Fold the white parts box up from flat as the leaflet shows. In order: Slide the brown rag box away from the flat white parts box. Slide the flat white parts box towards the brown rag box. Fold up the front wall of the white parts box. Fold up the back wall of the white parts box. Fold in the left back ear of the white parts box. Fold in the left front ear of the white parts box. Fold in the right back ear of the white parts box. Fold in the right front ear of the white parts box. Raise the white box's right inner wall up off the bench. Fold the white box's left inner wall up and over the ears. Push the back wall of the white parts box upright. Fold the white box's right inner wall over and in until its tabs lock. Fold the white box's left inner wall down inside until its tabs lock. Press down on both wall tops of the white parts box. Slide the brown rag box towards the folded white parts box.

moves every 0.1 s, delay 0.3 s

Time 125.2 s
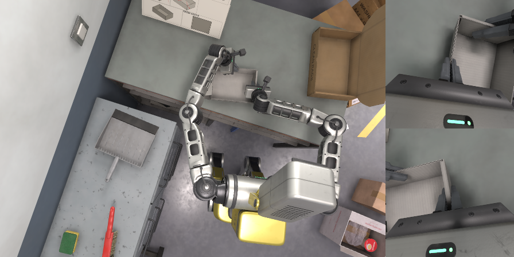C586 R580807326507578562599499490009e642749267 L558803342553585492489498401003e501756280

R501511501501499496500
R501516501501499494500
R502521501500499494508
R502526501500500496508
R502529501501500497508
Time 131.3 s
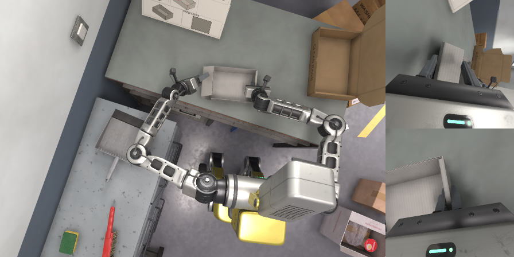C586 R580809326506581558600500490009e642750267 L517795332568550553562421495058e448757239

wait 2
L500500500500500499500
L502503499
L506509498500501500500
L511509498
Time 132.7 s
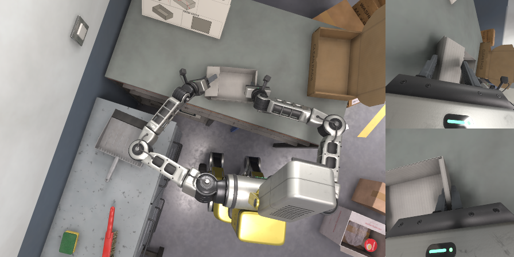C586 R580809326506581558600500490009e642750267 L526797331562558553572431493058e450757243

L508501500502500514500
L505501500501500510500
L503501500
hold
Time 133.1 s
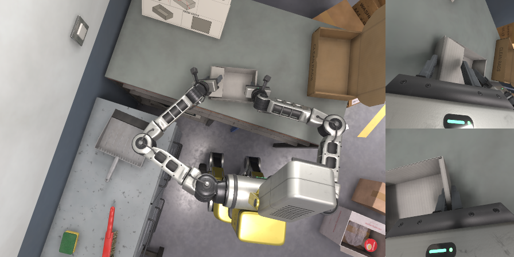C586 R580809326506581558600500490009e642750267 L531797331545571554587451492058e454755250

hold
L501502500501500505500
L502503500502500511500
L503504500501500515500
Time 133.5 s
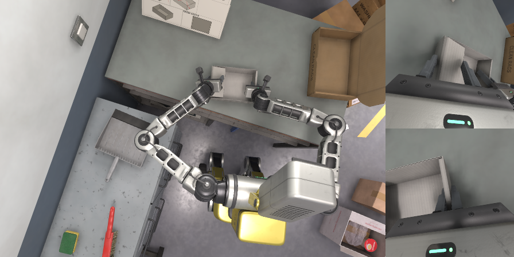C586 R580809326506581558599500490009e642750267 L532797331539574555591459491058e456755253

L501504500501500517500
L500505501502500518500
L500506501502500518500
L499507501501500517500
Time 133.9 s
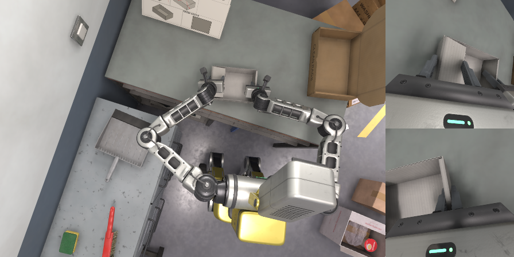C586 R580809326506581558600500490009e642750267 L532798330528578556596472491058e459755256

L497508501501500517496e514498513
L495510501502500515500e513498511
L495512501501500512490
L495513500500500509500
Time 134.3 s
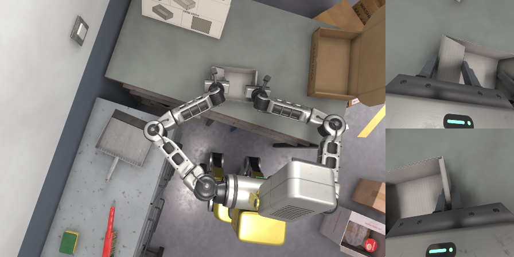C586 R580809326506581558599500490009e642750267 L532800331507581558599499490058e466756263

L496513500500500506492
L497509500
L498505500500500500490
L499503501500499500490
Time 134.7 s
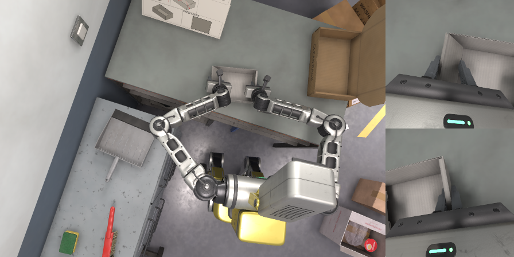C586 R580809326506581558599500490009e642750267 L530805331491580560598518490044e470756267

L501503500500500500490
L501503500499500498490
L503503499499500495490
L502502499499500492490
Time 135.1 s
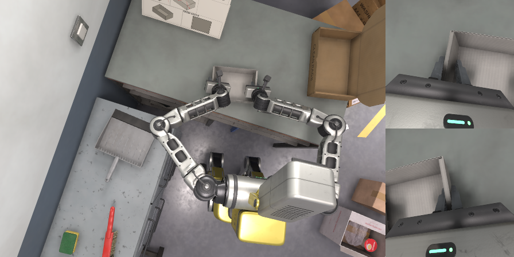C586 R580809326506581558599500490009e642750267 L529806331489579560597520491028e470756266

L501502499499501489491
L501502500499500489493
L499502500499500490494
L499502500499500493495
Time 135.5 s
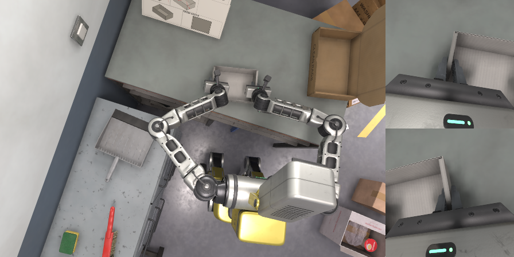C586 R581809326507581558599499490009e642750267 L528806331494580560599514491014e468756265

hold
hold
hold
hold
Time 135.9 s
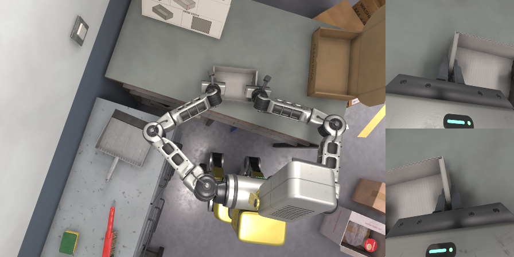C586 R580809326506581558600500490009e642750267 L528806331506581559599500490009e464756261

L500506501501500501508
L500510501502500503500
L500516502502500504508
R498503501 L499521501501500505508
L499522501500500504508
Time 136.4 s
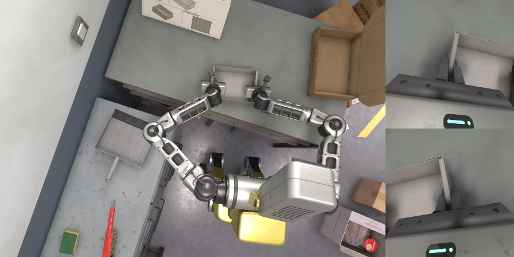C586 R580809326506581558600499490009e642750267 L528806331505580560599501490009e464757261

L499524501501500502508
L499524501501500501508
L499524501
hold
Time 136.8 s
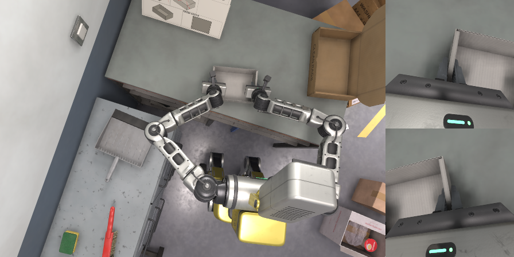C586 R580809326506581558599500490009e642750267 L528809331502580560599506490012e465758262

hold
R498503501502499500495 L500514502503500500490
R498503501502499500519 L500507501502500500517
L501501501502501500500
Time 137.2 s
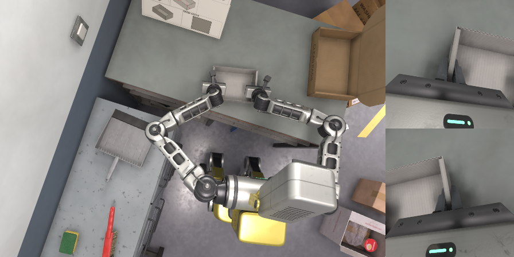C586 R580809326506581558599500490009e642750267 L528810331502581558599505490012e465758262

R499502501 L501496501
L501495501503500501500
hold
L500499501501500500500
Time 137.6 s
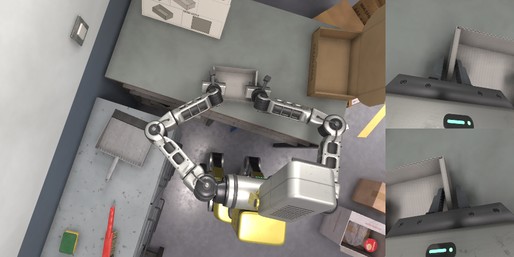C586 R580809326506581558600500491028e642750267 L528809331503582556599504489029e465758262

R499502501501500500500
hold
hold
hold
